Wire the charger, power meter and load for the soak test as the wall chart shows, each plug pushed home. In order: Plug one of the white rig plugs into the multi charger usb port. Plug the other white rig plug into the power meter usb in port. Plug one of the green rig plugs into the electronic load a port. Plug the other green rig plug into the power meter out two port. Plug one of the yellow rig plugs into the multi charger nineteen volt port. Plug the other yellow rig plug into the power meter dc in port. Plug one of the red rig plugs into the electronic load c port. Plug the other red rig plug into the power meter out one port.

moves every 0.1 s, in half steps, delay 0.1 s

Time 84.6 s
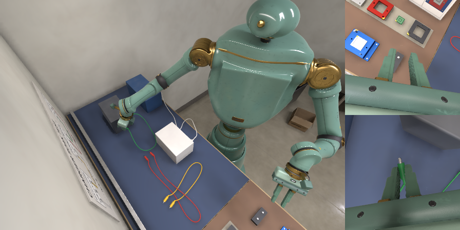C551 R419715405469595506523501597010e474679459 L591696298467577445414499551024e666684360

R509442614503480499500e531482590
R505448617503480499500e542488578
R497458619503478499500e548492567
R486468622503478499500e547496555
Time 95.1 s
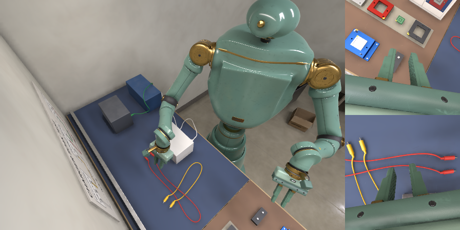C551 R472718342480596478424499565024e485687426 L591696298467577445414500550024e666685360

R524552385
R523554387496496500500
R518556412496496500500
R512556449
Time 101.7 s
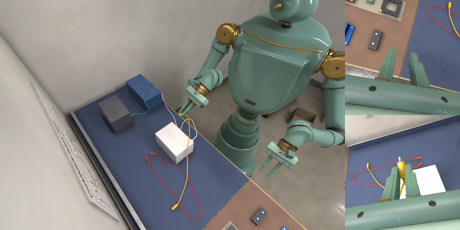C551 R500668388434557451440500580010e529690464 L588696327454577455430500571024e676684367

R502524513506500494500
R504550527509498487500
R506576540512498482500
R506592547517498477500e516516559
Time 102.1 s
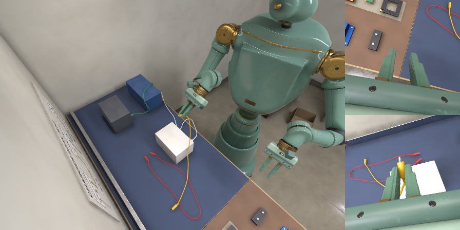C551 R500674390437562453439500580010e530692467 L588696327454577455430499571024e676684367

R507604554522498473500e514514562
R508608557522498471500e513510564
R510610558522498471500e511506563
R510608558522498473500e509502559
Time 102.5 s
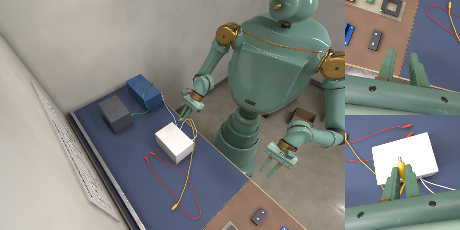C551 R502695400451578461438500578010e533695481 L588696327454577455430499571024e676684367

R510608558522498473500e507500554
R508608557522498473500e504496548
R503600545520498477500e499494536
R499594531515498481500
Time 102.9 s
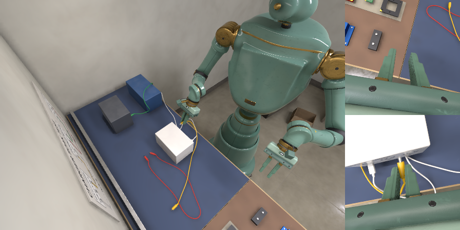C551 R503718412469591474437500578010e534695493 L588696327454577455430499571024e676684367

R495574513507500490500
R492556502504500497500
R492530498
hold
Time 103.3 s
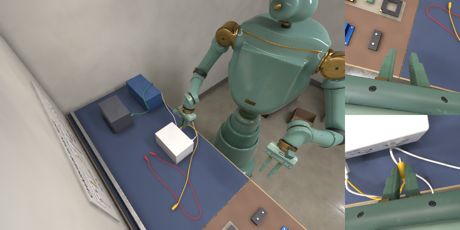C551 R502735416477595481436500577010e534694496 L587696327454577455430500571024e676684367

R500500500
hold
hold
R492494493501500498500
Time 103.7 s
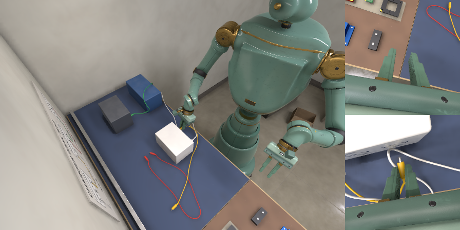C551 R502737415477595481436500577010e533694496 L587696327454577455430500571024e676684367

R483492489
R483494489
R487498491
R490500493
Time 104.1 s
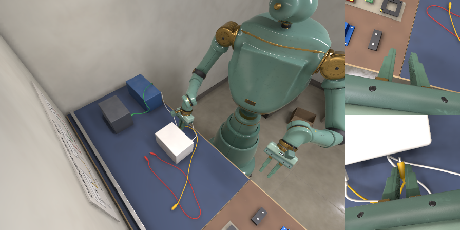C551 R499736414478596482436500577010e532693493 L587696327454577455430500571024e676684367

R490498493
R490498493
R489500492
R487500491
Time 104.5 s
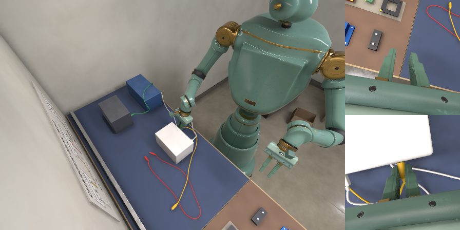C551 R498736412478596482436500577010e531693491 L588696327454577455430500571024e676684367

R485500490
R487500491
hold
hold
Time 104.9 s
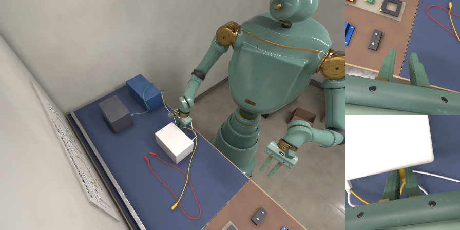C551 R497736411478596482436500577010e530693490 L588696327454577455430500571024e676684367

hold
hold
hold
hold
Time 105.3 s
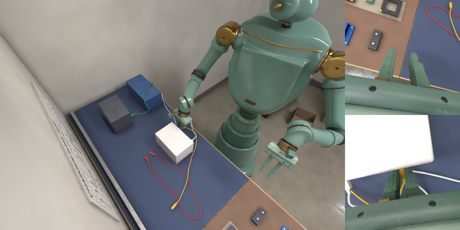C551 R497736411478596482436500577010e530693490 L588696327454577455430500571024e676684367

hold
hold
hold
hold
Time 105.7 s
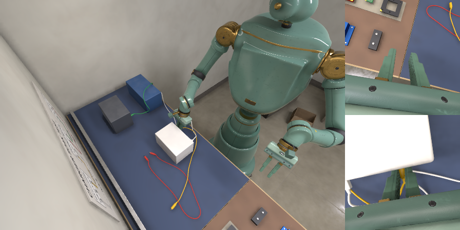C551 R497736411478596482436500577010e530693490 L588696327454577455430500571024e676684367

hold
hold
R496500498
R501500503
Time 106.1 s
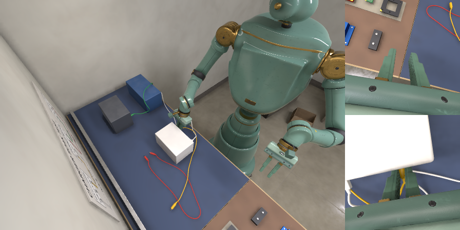C551 R497736411478596482436500577010e530693490 L588696327454577455430500571024e676684367

hold
hold
R502498501
hold
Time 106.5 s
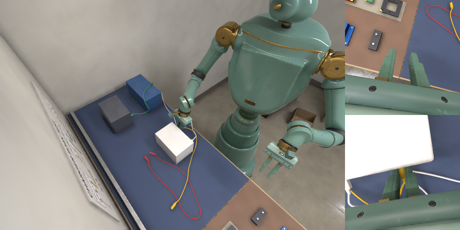C551 R497736411477596481436500577010e530693491 L587696327454577455430500571024e676684367

hold
hold
hold
hold
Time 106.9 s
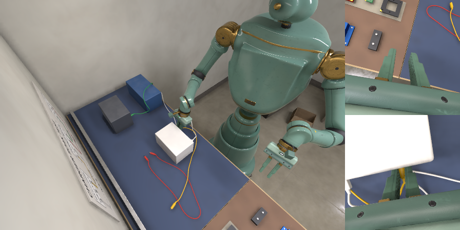C551 R497736411477596481436500577010e530693491 L587696327454577455430500571024e676684367

hold
hold
hold
hold
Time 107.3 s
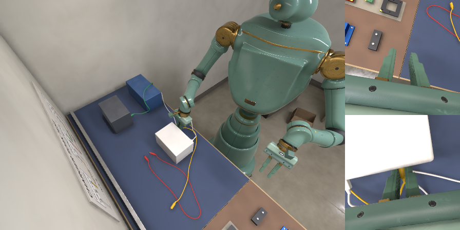C551 R497736411477596481436500577010e530693491 L587696327454577455430500571024e676684367

hold
hold
hold
hold
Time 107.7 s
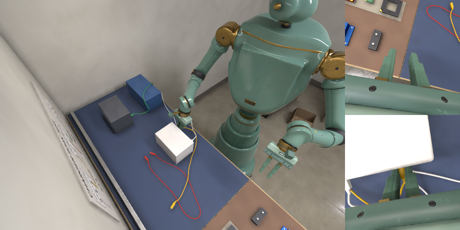C551 R497736411477596481436500577010e531693491 L587696327454577455430500571024e676684367

hold
hold
hold
hold
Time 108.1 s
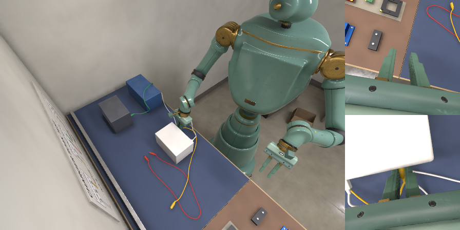C551 R497736411477596481436500577010e531693491 L587696327454577455430500571024e676684367

hold
hold
hold
hold
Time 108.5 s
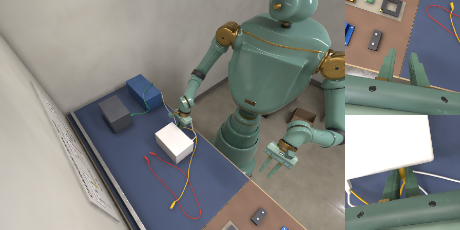C551 R497736411477596481436500577010e530693491 L587696327454577455430500571024e676684367

R503498504500500500515
R503498504500500500514
hold
hold
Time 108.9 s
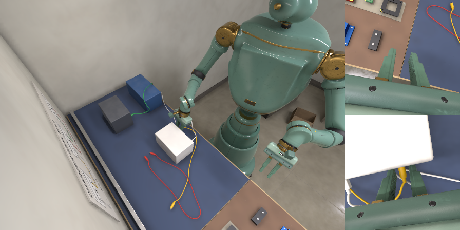C551 R497736412477596481436500577025e531693491 L587696327454577455430500571024e676684367

R500490500
R500470500
R502448496
R507432490
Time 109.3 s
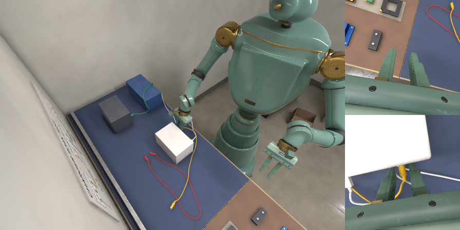C551 R497734412477596481436500577024e530693491 L587696327454577455430500571024e676684367

R506424472
R498426442
R487432420
R484436416500500500500
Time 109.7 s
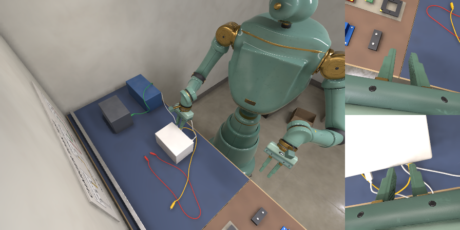C551 R497718405477596481436500577024e529693480 L588696327454577455430500571024e676684367

R487440424
R490452442
R493470462
R497486485
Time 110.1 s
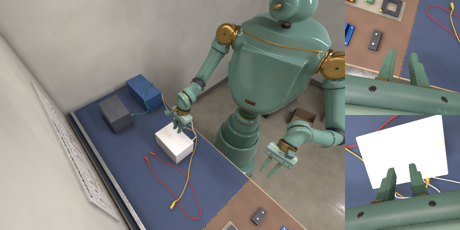C551 R495706390478596481436500577024e527688461 L587696327454577455430500571024e676684367

hold
hold
R500500500
hold
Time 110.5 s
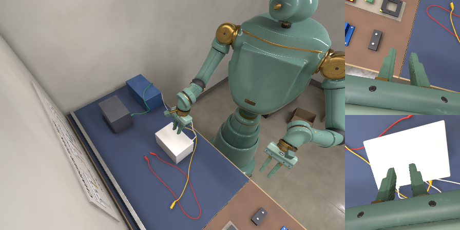C551 R494704388477596481436500577024e527687459 L587696327454577455430500571024e676684367

B503499503
B508497508
B513495512
B517493516
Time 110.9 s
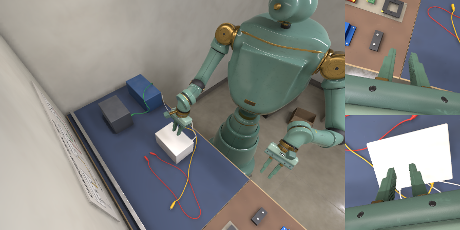C551 R493704385477595481435500576024e525687457 L588696326454577455429500570024e676684367

B521492520
B524491523
B526491525
B528490526
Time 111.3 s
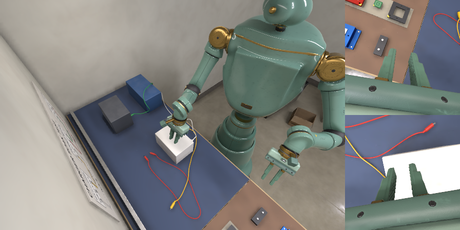C551 R490704372479596479431500572024e518687446 L587696318457577452425500566024e673684365

B530489528
B530489528
B530489528
R502498501 B528490526
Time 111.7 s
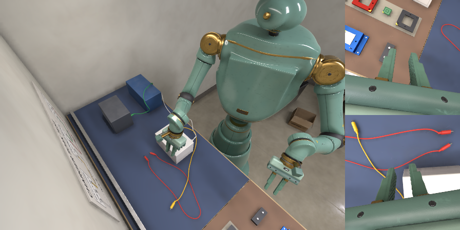C551 R486704356480596478426500567024e508687431 L588696310461577449420500560024e670684363

B526490525
B524491522
B520492519
B516494516
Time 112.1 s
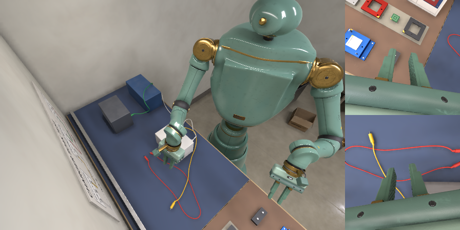C551 R484704338482596477421500561024e501687416 L589696300465577446416500554024e667684360

B512496512
B508497507
hold
hold
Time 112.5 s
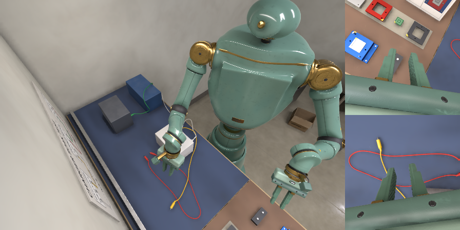C551 R484704331483596476419500558024e498687409 L590696297467577445414499551024e665684358

hold
hold
hold
hold
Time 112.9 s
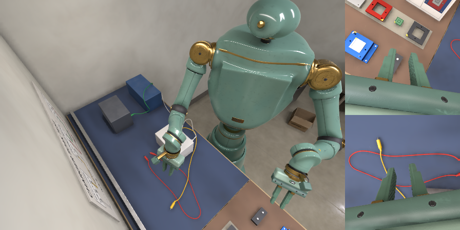C551 R484704332483596476419500558024e497687408 L590696297467577445414499551024e665684358

hold
hold
hold
R499502497
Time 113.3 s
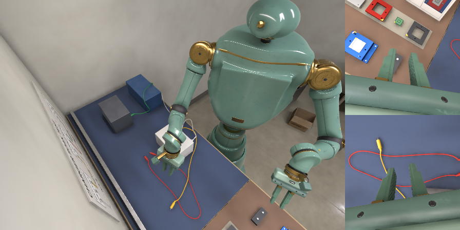C551 R484704332483596476419500558024e497687409 L590696297467577445414500551024e665684358

R502520480
R505542457
R509564434
R509580416497500501500
